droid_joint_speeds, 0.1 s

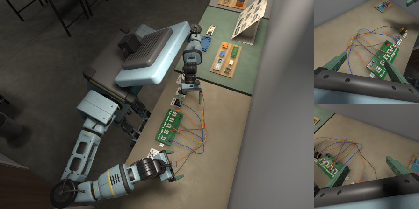R joints 94 83 -70 130 -93 49 3, 453 -277 209, 48 48 -74, 70 -71 0, 110. L joints 97 61 -83 140 -116 48 23, 395 103 171, 33 -63 -71, -88 -48 2, 110. Torso joints 434. Base. Camera 456 -445 1081, -23 43 -87, 90 43 -3

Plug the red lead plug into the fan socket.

[0.01, 0.00, 0.01, 0.01, 0.00, 0.01, 0.01, 0.00, 0.19, 0.39, 0.16, -0.07, 0.25, 0.14, 0.05, 0.00, -0.003, 0.000, 0.000, 0.00]
